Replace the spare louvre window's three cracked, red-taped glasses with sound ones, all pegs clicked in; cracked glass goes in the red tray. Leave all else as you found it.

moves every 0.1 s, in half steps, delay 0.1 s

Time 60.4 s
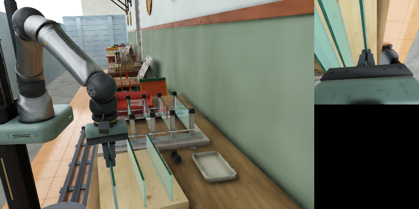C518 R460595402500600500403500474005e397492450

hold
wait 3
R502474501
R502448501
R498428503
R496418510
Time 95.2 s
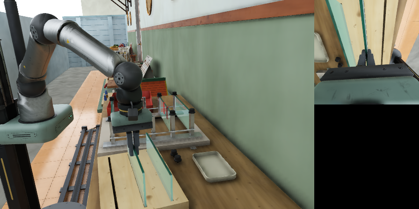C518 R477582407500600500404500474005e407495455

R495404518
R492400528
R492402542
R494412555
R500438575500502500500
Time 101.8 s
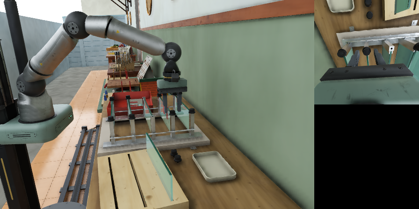C518 R510581475500600500401500483044e425494483

hold
hold
R500500500500500500460
R500500500500500500460
R500500500500500500474
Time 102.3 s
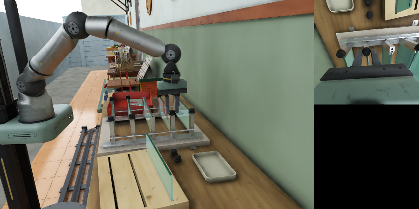C518 R510582475500600500401500483021e425494483

hold
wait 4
R500486500
R497470501
R489444498
R473422495
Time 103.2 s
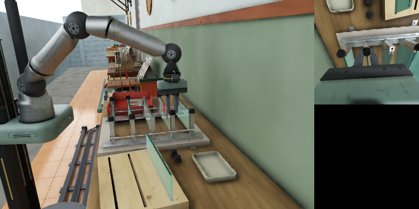C518 R510577475500600500401500483021e423492484

R438446489
R415490484
R419514487
R442530491
R470534495
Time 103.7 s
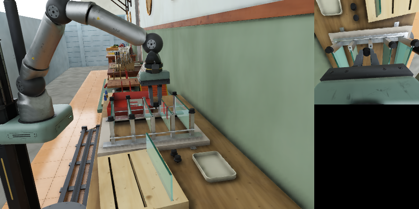C518 R491574472500600500401500483021e409479483

R488526497
R498518499
R502508501
R502502501
hold
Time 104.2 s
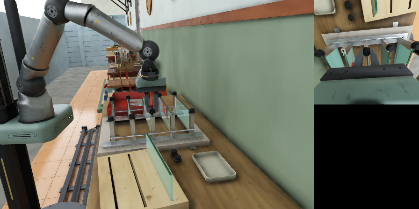C518 R490578472500600500401500483021e409479483

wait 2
R500502500
R501506498
R501516498
R500524500
R499526502
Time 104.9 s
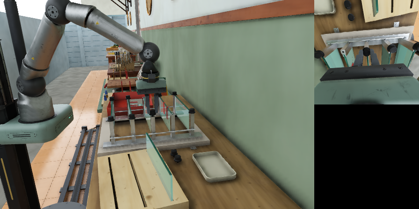C518 R490580472501600500401500483021e410480483

R500534500
R500536500
R500536500
R498520499
R500498500
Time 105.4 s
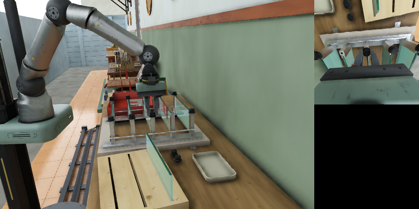C518 R490582472500600500401500483021e411481482

R500494500
hold
hold
R500500500
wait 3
R500500500500500500524
hold
hold
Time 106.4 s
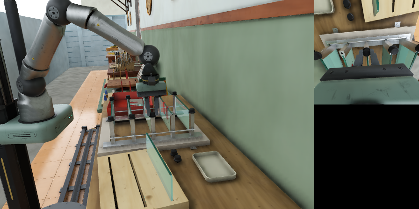C518 R490582472500600500401500483044e411481482

hold
R499490502
R500460507
R502444527
R504460564
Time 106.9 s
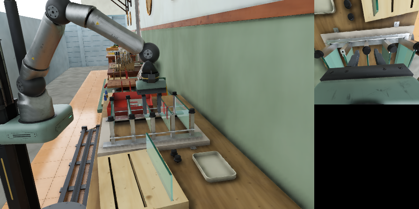C518 R490576473500600500401500483045e408478484

R510480594
R511492606
R510498608
R510502608
R511502606
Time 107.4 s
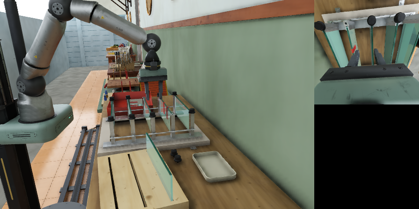C518 R493572500500600500401500483045e411477495

R511500606
R511500606
R510500608
R510502608
R510502603
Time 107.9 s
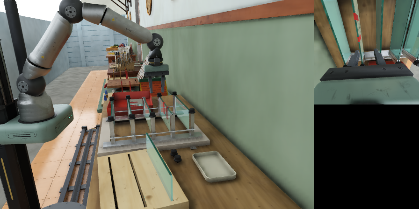C518 R496572529500600500401500483045e416480507

R508510592
R507530568
R505542541
R502540515
R500528504
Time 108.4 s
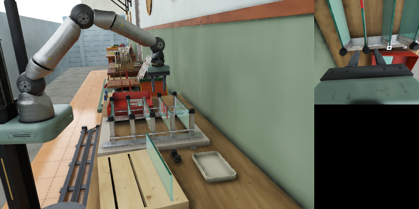C518 R498580548500600500401500483045e422485515

R500514500
hold
hold
R500500500500500500460
R500500500500500500460
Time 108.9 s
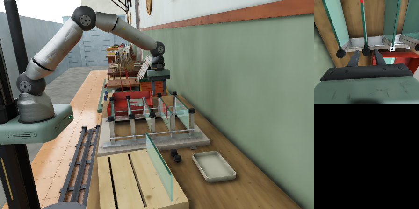C518 R498582548500600500401500483045e423486515

R500500500500500500467
hold
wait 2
R500486500
R498470499
R489444498
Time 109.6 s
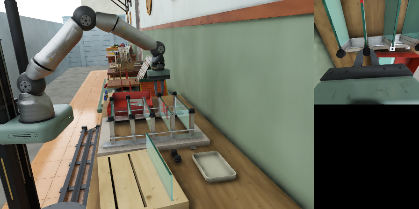C518 R498581548500600500401500483021e422485515

R473428495500500500500
R440456490
R415490484
R418512484
R441532489
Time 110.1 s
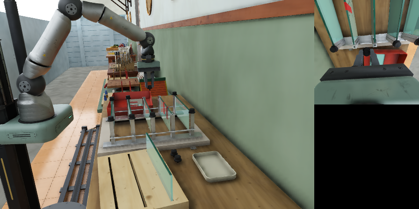C518 R482571546500600500401500483021e408473512

R470536495
R490526501
R500516500
R500510500
hold
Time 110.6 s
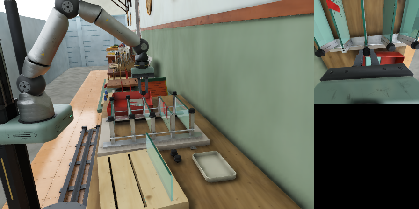C518 R478578545500600500401500483021e407473512

hold
hold
R501502498
R501506498
R501516498
R500522500
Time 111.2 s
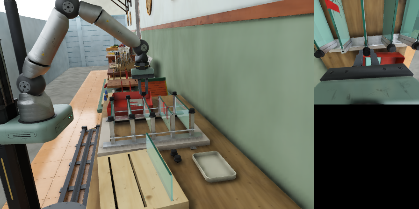C518 R478580545500600500401500483021e408474512

R500524500
R500528500
R500530500
R500526500
R500512500
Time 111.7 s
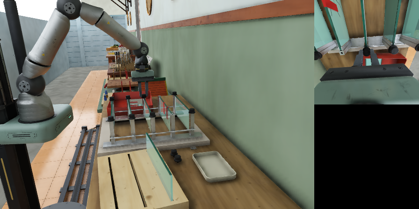C518 R478582545500600500401500483021e409474512

R500498500
R500496500
hold
hold
R500500500
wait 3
R500500500500500500524
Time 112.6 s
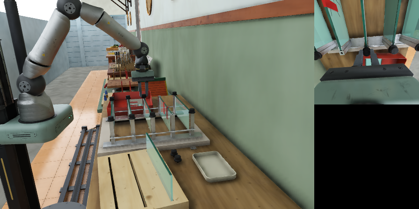C518 R478582545500600500401500483021e409474512

hold
hold
hold
R501490498
R503464495
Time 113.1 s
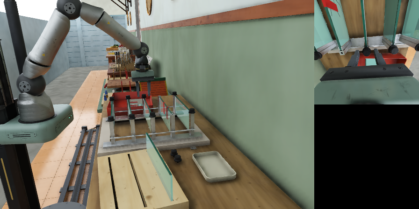C518 R478581545500600500401500483045e409474512

R513448482
R535458456
R556478434
R563492422
R565498420
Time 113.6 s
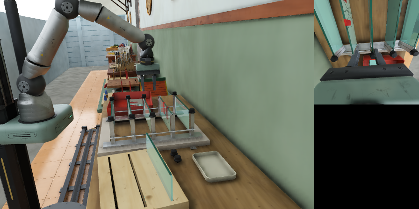C518 R490572529500600500401500483045e410475507

R566502418
R561510422
R551528435
R537550452
R519566477
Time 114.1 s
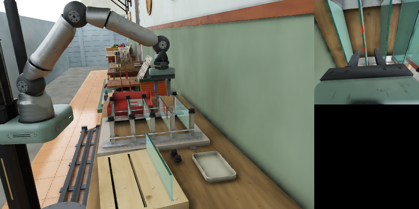C518 R504578513499600500401499483045e421485499

R506566494
R500550500
R500530500
hold
R499502502
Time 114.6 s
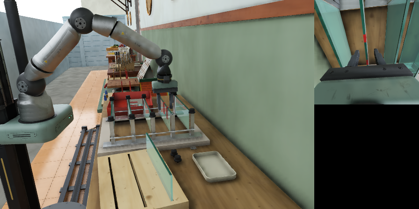C518 R504589512500600500401500483045e425489498

R499500502500500500460
R500500500500500500460
R500500500500500500460
R500500500500500500488
hold
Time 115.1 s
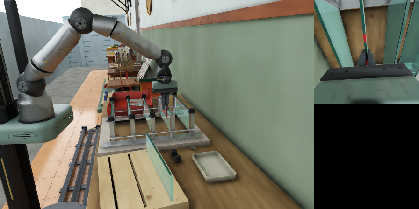C518 R504589512500600500401500483005e425489499

hold
R500474500
R500444500
R500420500
R500408500
R500402500
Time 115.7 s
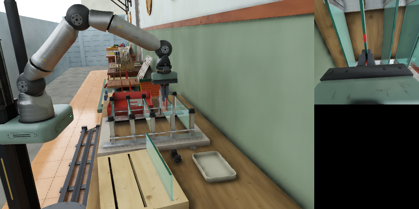C518 R504571512500600500401500483005e420484499

R501404503501500498500
R494418517502500494500
R482434536500502488500
R469462563502502482500
R461492584503502476500
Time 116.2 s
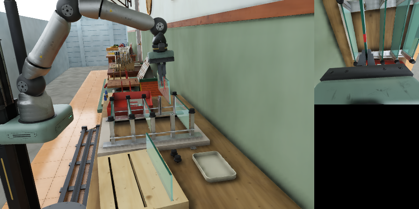C518 R501555520509600501402509484005e409475503

R456506593504502474500
R456506593504502474500
R457504591504504474500
R457504591503504473500
R456504593503502473500
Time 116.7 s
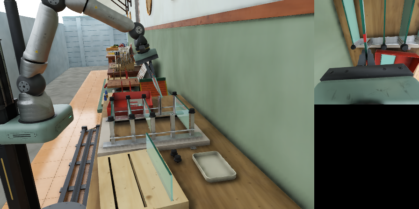C518 R489557546534594503407534488005e392465512

R456504593504502474500
R456504593504502474500
R457504591504502474500
R457502591504504474500
R455502590504504474500
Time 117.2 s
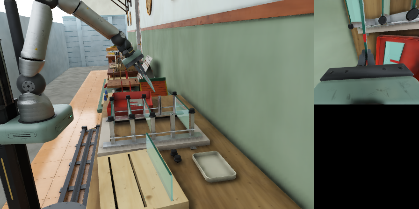C518 R477558571556582505418557492005e382462523

R459502583503502476500
R464502572504502479500
R474502552502502485500
R484500533502502489500
R493498515502500494500
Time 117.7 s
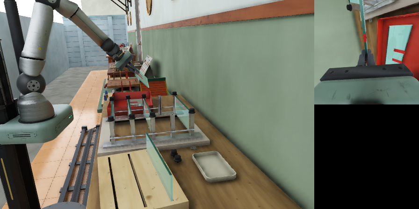C518 R469559588570571505429570495005e380463531

hold
hold
hold
R491516514
R485534528
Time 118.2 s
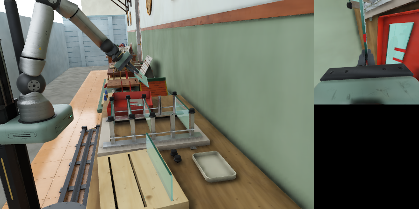C518 R468561590570571506429570495005e380463532

R478554543
R474564550
R470570555
R471572550
R478576538
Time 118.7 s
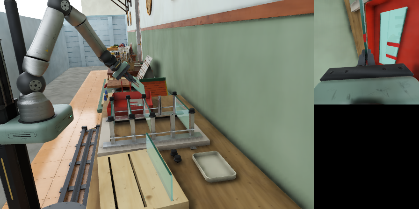C518 R461579603570571505429571495005e388471547

R487580525
R494572510
R496558502
R498538499
R499522497
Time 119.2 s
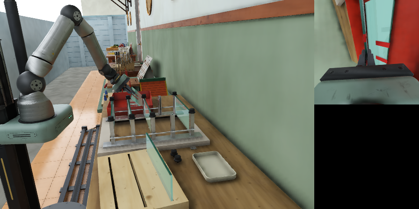C518 R459597607570571506429571495005e395480558

R499508497
R500504500498502499540
R500502500500502500540
R500500500500500500540
R501498498500500500540
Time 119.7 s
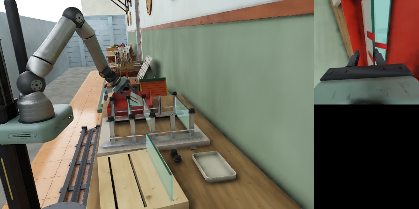C518 R459599607570571505429571495062e396481559

R500498500500500500540
R500498500500500500525
hold
hold
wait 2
R484500499
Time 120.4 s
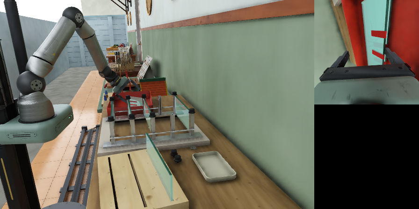C518 R459598607570571505429570495110e396481559

R471494498
R471472498
R480448494500500500460
R491428477499498502460
R502420459498498506460
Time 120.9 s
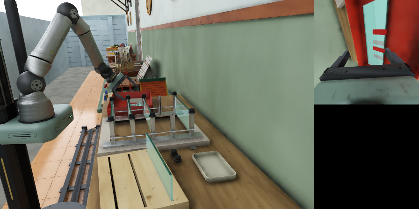C518 R453588604570571505429570494081e389474552

R516434434499498513464
R523452418497496517500
R529462409497496517500
R527464408497496517500
R527464408497496517500
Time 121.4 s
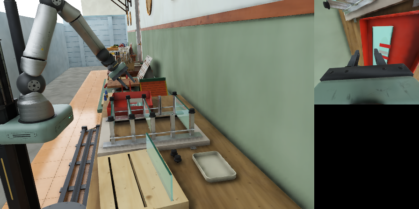C518 R460573579558582505419558490045e381463531

R527462408497496517500
R527466408497496517500
R525470407497496517500
R523478403497496517500
R522486401497496517500
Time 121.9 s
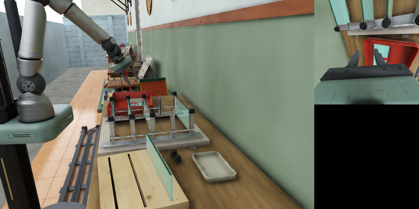C518 R467565553544590505411544486045e375460517

R521494400497496517500
R518500400496496514500
R516506399496496514500
R516508396498496515500
R517508397498496515500
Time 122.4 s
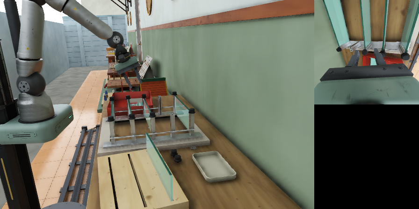C518 R471565528532595504407532483045e378460510

R516510396496496514500
R517510397496496514500
R516508396496496514500
R516508396496496514500
R517508397498496515500
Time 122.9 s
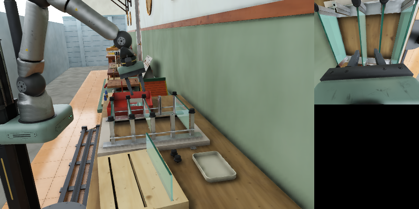C518 R475567499518598503404518478045e387463501

R516510399498498515500
R516510396496498514500
R517508397496496514500
R517508397497496512500
R516508396498498511500
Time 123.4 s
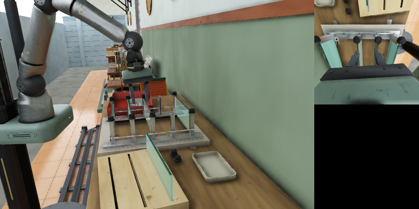C518 R480570467503600501403503474045e399471490

R516508399497498508500
R517508409
R515506420499500502500
R511504441
R508504465
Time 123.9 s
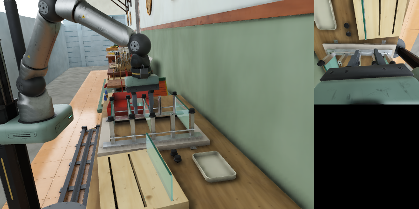C518 R484572447500600500404500474045e406479479

R502502485
R500500496
hold
hold
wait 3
R509510475
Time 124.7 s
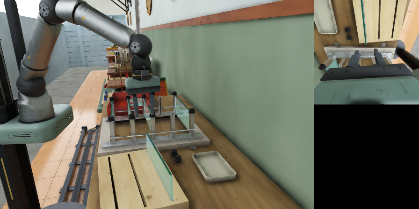C518 R484572444500600500404500474045e407479478

R516522449
R523534427
R526536414
R527544408
R525552412
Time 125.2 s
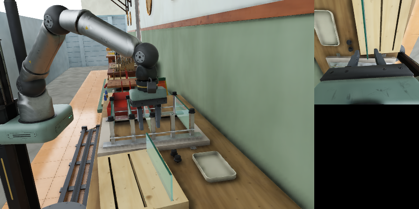C518 R491582422500600500404500474045e415493466

R523554427
R516554441
R511546464
R504534486
R501516498
